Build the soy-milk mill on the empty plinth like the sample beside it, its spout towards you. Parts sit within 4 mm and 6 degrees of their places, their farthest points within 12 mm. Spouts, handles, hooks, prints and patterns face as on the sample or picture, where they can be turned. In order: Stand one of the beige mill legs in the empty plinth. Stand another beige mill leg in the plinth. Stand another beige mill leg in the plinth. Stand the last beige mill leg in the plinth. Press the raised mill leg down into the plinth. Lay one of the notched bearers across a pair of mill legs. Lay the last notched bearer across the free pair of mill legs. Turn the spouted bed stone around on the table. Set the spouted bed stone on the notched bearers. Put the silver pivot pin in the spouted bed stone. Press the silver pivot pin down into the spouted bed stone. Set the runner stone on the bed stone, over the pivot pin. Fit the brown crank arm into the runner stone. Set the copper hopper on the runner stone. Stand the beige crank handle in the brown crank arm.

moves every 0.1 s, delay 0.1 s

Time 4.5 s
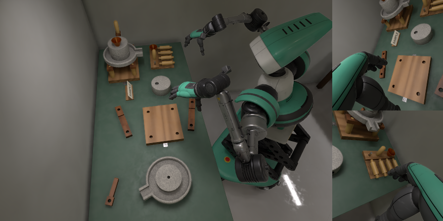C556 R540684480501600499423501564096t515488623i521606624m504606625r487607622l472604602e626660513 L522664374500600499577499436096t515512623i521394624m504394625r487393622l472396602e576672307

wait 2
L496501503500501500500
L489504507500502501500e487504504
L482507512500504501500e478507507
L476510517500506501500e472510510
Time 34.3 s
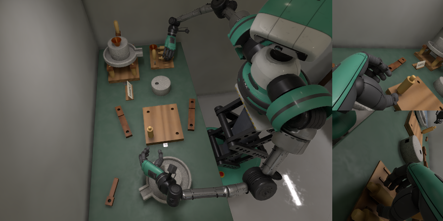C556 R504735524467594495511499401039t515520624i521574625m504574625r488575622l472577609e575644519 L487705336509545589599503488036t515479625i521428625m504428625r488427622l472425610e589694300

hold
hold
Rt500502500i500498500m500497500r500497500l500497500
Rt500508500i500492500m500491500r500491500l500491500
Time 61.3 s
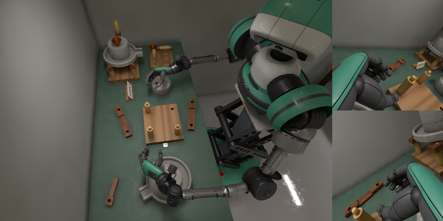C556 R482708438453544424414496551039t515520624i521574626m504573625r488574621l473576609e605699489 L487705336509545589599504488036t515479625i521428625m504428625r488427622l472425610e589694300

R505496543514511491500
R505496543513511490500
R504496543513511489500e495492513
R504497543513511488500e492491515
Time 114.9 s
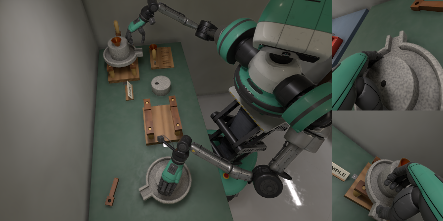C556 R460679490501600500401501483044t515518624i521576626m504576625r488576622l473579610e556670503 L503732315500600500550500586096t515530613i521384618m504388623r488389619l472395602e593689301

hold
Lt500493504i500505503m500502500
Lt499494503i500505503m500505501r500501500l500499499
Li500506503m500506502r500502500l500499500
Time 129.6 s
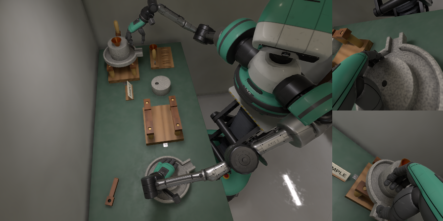C556 R460679489502600499401502485042t515518624i521576626m504575625r488576622l473578610e554673500 L503730314500600500449500414096t515522618i521385619m504385620r488384617l472388597e564661312

R508501461500509494500 L501471499499496500500t500498501m500508503r500513504l500510507
R509502450499512492500 L501472497498492500500t500494500i499506501m500502499r500502501l500501501e515495473
R509503444499514491500 L502479497498488501500t500489502i500512503m500507501r500502500l500502501
R510503442498514491500 L502485498498486501500t500500501i500501500m500499501r500502500l500501501
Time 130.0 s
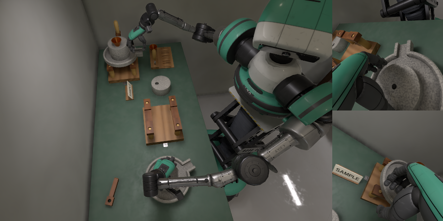C556 R463680472511599498401511499042t515518624i521575626m504575625r488576622l473578610e551671500 L503719314500600498457498410096t515514621i521396624m504393623r488395622l472397603e569660303

R511502442498514492500 L502488498498485500500t500499502i500503501m500505502r500509500l500507503
R511503446497513492500 L502490498498485500500t500496501i500506500m500508500r500512500
R510503449497513493500e475473494 L502492498498486500500t500490501i500513500m500512500r499512500l500508504
R509503451496513493500e473488485 L501494498497486500500t500490501i500512500m500512500r499512500l500509502
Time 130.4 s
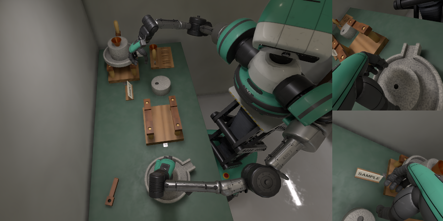C556 R468681448522597493404522517042t515518624i521575626m504575625r488576622l473578610e542661500 L504715313500600494477495403091t515508624i521404625m504401625r488406622l473406607e575661295

R509503450495513493500e470504475 L501495498497485500500t500489500i500512500m500513500r500512500l500512501
R509504447495513492500e469510470 L501496498497485500500t500486500i500513500m500512500r500512500l500512501
R510505445495513492500e470507467 L501495498497484500500t500487500i500512500m500512500r500505500l500505500
R511504444495513493500e472503467 L501495497497483499500t500487500i500505500m500510500r500505500l500504500
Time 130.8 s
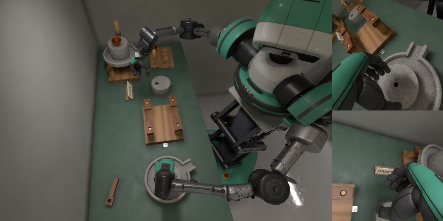C556 R472683427529594483412533533042t515518624i521575626m504575625r488576622l473578610e530660492 L504713312502599490497490401060t515493624i521420625m504416625r487421622l473420609e581662290

R511505445495514493500e475500468 L502496497497482499500t500495500i500503500m500505500
R511507446495514493500e477497469 L502497497497482499500t500496500m500503500
R510507446494513494500e480494471 L501496497497482499500t500499500i500501500m500501500
R511509447494513494500e482493472 L502498497497482499500t501481497i500510498m500506499
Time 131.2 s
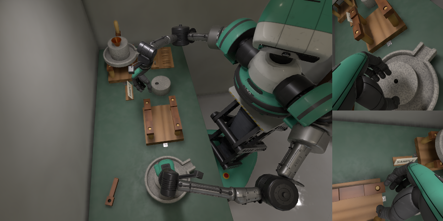C556 R477685404534589471423544546042t515518624i521575626m504575625r488576622l473578610e520660478 L505711310506599486523485404046t515485624i521425625m504424625r487424622l473422609e585662286

R511509449493513494500e484492472 L502499497497482498500t500499500i501500500m500501500
R511510450493513495500e487498471 L501498497497481498500t500501500i500498500
R511511450493512496500e491507468 L501498497497481498500i500495501
R511513451494512496500e493512466 L501499497497481498500
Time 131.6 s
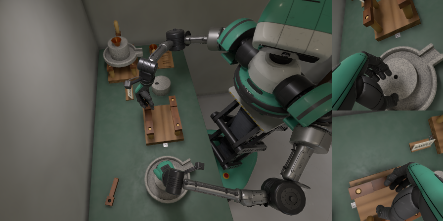C556 R481689382534584457436554555042t515518624i521575626m504575625r488576622l473578610e513658466 L506710309512598485547481414040t515481624i521426625m504426625r487424622l473422609e589662283

R510514453494512496500 L501499496497480497500
R510516454493512496500 L501500496498480497500
R510518455493511496500 L501499497498480497500
R510521457494511497500 L502499497498480497500
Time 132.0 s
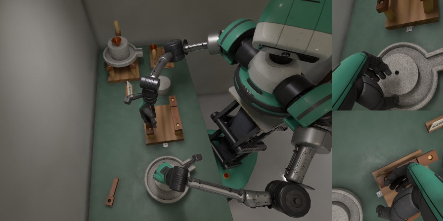C556 R485695362531577445450563559042t515518624i521575626m504575625r488576622l473578610e511663452 L506710308520597486568476431042t515482624i521425625m504425625r487424622l473422609e592661281

R510524460494510498500 L501499496498480497500
R508526463494509498500 L501499496498481497500
R507530467494509498500 L501499496499481496500
R506533472495507499500 L502499496499480496500
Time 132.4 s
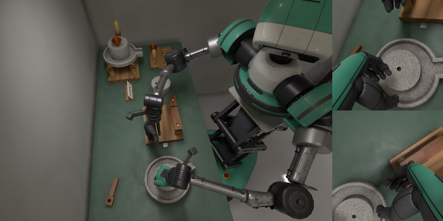C556 R488705345525571435461569560042t515518624i521575626m504575625r488576622l473578610e512669441 L507710306528595490583471453042t515482624i521425625m504425625r487424622l473422609e593661280

R505537479497505500500 L502499496499480496500
R503534487498504500500 L502499496499480496500
R502527494 L501499496500481496500
R501517498 L501499496500481497500
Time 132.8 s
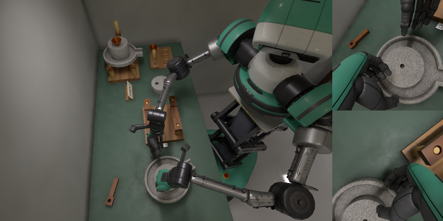C556 R490719337521568430466572560042t515518624i521575626m504575625r488576622l473578610e516676435 L508709305535594499591465478042t515482624i521425625m504425625r487424622l473422609e594660280

R500507500 L502499496500480497500
L502500496500484497500
L501500498500491498500
Le499496500
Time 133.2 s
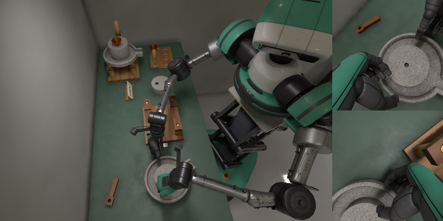C556 R490722337521568430466572560042t515518624i521575626m504575625r488576622l473578610e517677435 L509709303538592508592461500042t515482624i521425625m504425625r487424622l473422609e594660280

hold
hold
hold
L501499498500493499500
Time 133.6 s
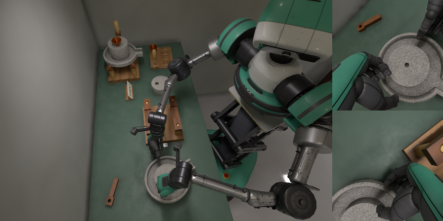C556 R490722337521568430466572560042t515518624i521575626m504575625r488576622l473578610e517677435 L509709304539592508592461501042t515482624i521425625m504425625r487424622l473422609e594659280

L501499496501485497500
L502499495501480496500
L502499496502480496500
L502499496502480497500
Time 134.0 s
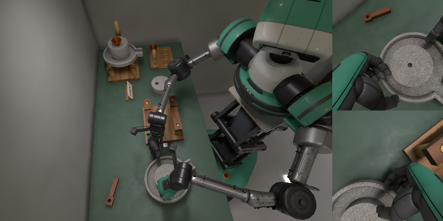C556 R490722337521568430466572560042t515518624i521575626m504575625r488576622l473578610e517677435 L509709302540590518588457520042t515482624i521425625m504425625r487424622l473422609e594659280

L503500495502480497500
L503500495502480497500
L503499495502481497500
L503499495502481497500
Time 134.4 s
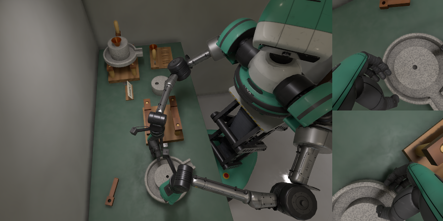C556 R490722337521568430466572560042t515518624i521575626m504575625r488576622l473578610e517677435 L510709301536588531577453542042t515482624i521425625m504425625r487424622l473422609e595660279

L503499495503481497500
L503500496503480497500
L503499496503480498500e504498497
L503499496503481498500
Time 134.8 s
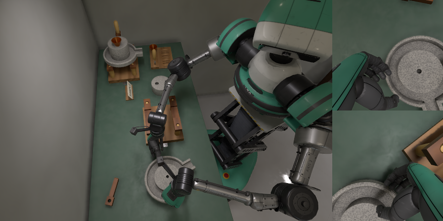C556 R490722337521568430466572560042t515518624i521575626m504575625r488576622l473578610e517677435 L511709300529585544561448560042t515482624i521425625m504425625r487424622l473422609e596660279

L503499495503481498500
L504500496503480498500
L504500496504480499500
L504500496504481499500
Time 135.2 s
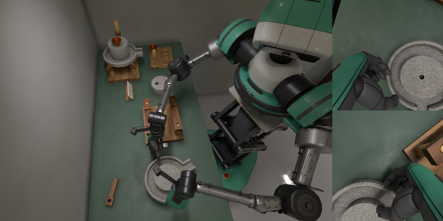C556 R490722337521568430466572560042t515518624i521575626m504575625r488576622l473578610e517677435 L512708298517582554541444572042t515482624i521425625m504425625r488424622l473422609e598660278

L504500496504482499500
L503500496503482500500
L504502496503481500500
L504502496504481500500
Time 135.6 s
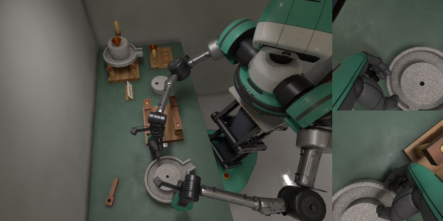C556 R490722337521568430466572560042t515518624i521575626m504575625r488576622l473578610e517677435 L513709297502579561520440577042t515482624i521425625m504425625r488424622l473422609e601661277

L504502497504482500500
L504503497503482500500
L504503497503482500500
L503503498503483501500e510500497
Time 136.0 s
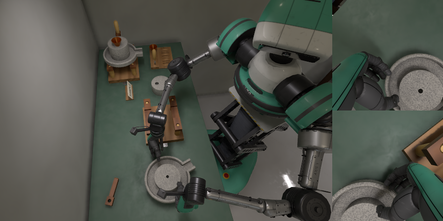C556 R490722337521568430466572560042t515518624i521575626m504575625r488576622l473578610e517677435 L514709295485576563500436577042t515482624i521425625m504425625r487424622l473422609e605663276

L503504497503483501500
L504506497503483501500
L504507498503483502500
L504509498503484502500
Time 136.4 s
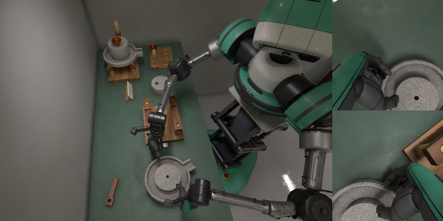C556 R490722337521568430466572560042t515518624i521575626m504575625r488576622l473578610e517677435 L514712294469573561483432572042t515482624i521425625m504425625r488424622l473422609e609664275

L503511498503484502500
L503515498503485501500
L503518498502487501500
L502519499501491501500
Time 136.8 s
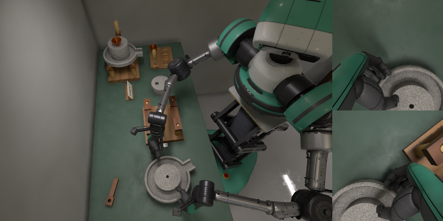C556 R490722337521568430466572560042t515518624i521575626m504575625r488576622l473578610e517677435 L515717293454569555469429563042t515482624i521425625m504425625r487424622l473422609e613666275

L501517500500495501500
L500511500
L500504500500499500500
hold
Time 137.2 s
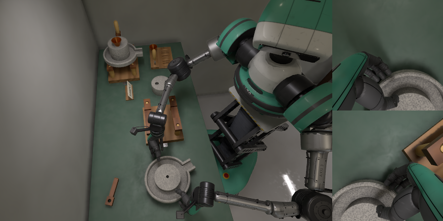C556 R490722337521568430466572560042t515518624i521575626m504575625r488576622l473578610e517677435 L515722293450569552466428561042t515482624i521425625m504425625r488424622l473422609e615668276

hold
R501506500 L501505501
R501513500 L501512502501500500500
R501519501 L501518501
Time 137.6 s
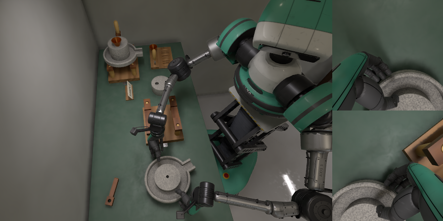C556 R490724337521568430466572560042t515518624i521575626m504575625r488576622l473578610e517677435 L516724293450569552465428561042t515482624i521425625m504425625r487424622l473422609e615668276

R501520500 L500520500
R501521500 L500521501
R501520499t500502500i500497500m500498500r500497499l500499500 L500519502t500497500i500503500m500502500r500503500l500503500
R502512496t500505499m500499500l500497500 L498512505t500494500m500501500
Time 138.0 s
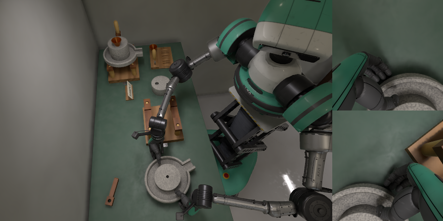C556 R490732337521568430466572560042t515519624i521575626m504575625r488576622l473578610e519680435 L516732294450568553465428560042t515482624i521425625m504425625r488424622l473422609e615671277

R504505493t501519496i500490498m500495499r500497500 L496506506t501481496i500510498m500505499e495500501
Rt500503500i500497500m500499500 L497501505t500497500i500502500m500501500
R502500498t501513497i500492498m500495499 Lt500504501i500498500
Rt499491502i501504501m500501501 Li500496501
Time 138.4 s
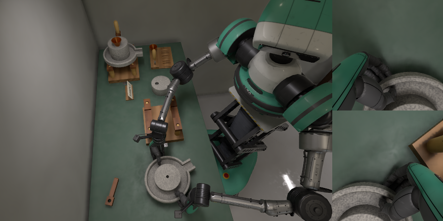C556 R492734335521568430466572560027t515529623i521569625m504572625r488573622l473575610e520681433 L514735295450568553465428560027t516471623i521431625m504428625r488427622l473425609e613672278

Rt500496502i501502501m500499501r500497500l500498500 Lt500501501i500501500m500502500r500503500l500503500
Rt499497502i500502501m500497501r500495500l500496500 Lt500496500i500504500m500504500r500505500l500505500
Rm500495500r500495500 Lt500495500m500505500r500505500l500505500
Rt500505500m500495500r500495500l500496500 Lt500496500i500501500m500504500r500505500l500505500
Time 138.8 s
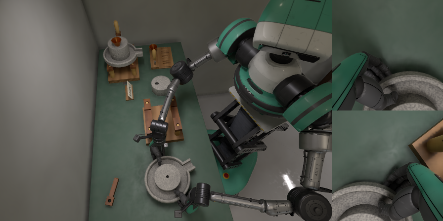C556 R492734335521568430466572560028t515527624i521571626m504569625r488569622l473572610e520681433 L514734296449568553465428560029t515475624i521430625m504430625r488430622l473429609e613672278

Rt500504500m500495500r500494500l500495500 Lt500496500i500499500m500500501r500505500l500505500
Rt500504500m500500499r500494500l500495500 Lt500496500m500499500r500505500l500505500
Rt500504500m500501499r500500499l500495500 Lt499496500r500501500l500505500
Rt500504500r500501499l500494500 Lt499496500r500500499l500505500
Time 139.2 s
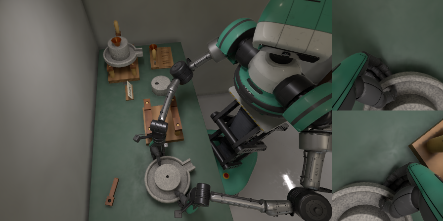C556 R492735335521568430466572560022t515531624i521570626m504567625r488565622l473567610e520681433 L514734295450568553465428560025t516470624i521430625m504431626r487434622l473435609e614672278

Rt500499500i500498500r500498499l500497500 Lt500496500l500505500
Rt501515495i500490498m501495499r500498499l500501500 Lt500496500l500505500
Rt504530486i500482494m501490497r500496499 Lt500496500l500505500
Rt506540477i499476491m501487495r500493498 Lt500496500r501500500l500505500
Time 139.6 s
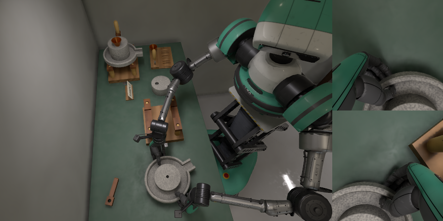C556 R492734335521568430466572560017t515535624i521568625m504567625r488566622l473564610e520681433 L514734295449568553466428560020t515465624i521429625m504430625r487433621l473441609e613672278

Rt505537479 Lt501494498i500504499m500502499r500501500l500495500
Rt504531485i499480493m500488496l500499500 Lt503477490i499513497m500507498r500503499l500490500
Rt503524489i500482494m500490496r501494498 Lt505464480i499521494m500512496r500506498
Rt503528486i500480493m500488495r501493498 Lt505462477i499523492m501513495r501507498
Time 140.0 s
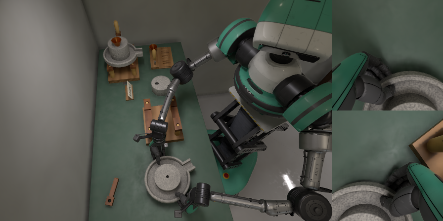C556 R492734335521568429466573560014t516538623i521567625m504567625r487566622l473565610e520681433 L514734296449568553466428560015t515461623i521431625m504431625r487433621l472436609e613672278

Rt504532483i499478492m501487495 Lm501513495l500501500
Rt505536480i499476491m501486494r501492498 Li500523492
hold
Rr501492497 Lt505464478l500499500
Rt504535480
R500499500 L500499499
R500495500 L500495499t504464479i498523492l500501500
R500489500 L500489499
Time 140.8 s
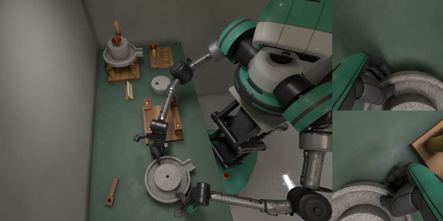C556 R492734335521568430466573560014t516538623i521567625m504567625r488565622l473564610e520681433 L514734296450568553465428560014t516460623i522431625m504431625r488433621l472434609e613672278

R500478500500500500500 L500478499
R500467501 L500467500500500501500
R499460504t504533481i499475490 L500459502t504466480i499525491m500515494r500509497l500499500
R498456508 L500455504
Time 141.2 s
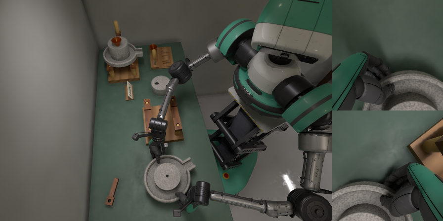C556 R491727334521568430466572560014t516539622i521568625m504567625r488566622l473564610e519680433 L514728296450569553465429560014t516459623i521430625m504430625r488432622l472435609e613671277

R496458512500501500500e490486508 L497456508500501501500
R494461516e490487512 L494460512500502501500
R492464521500502500500e492489515 L491464517
R490464525499502500500e493489518 L488464520501502501500
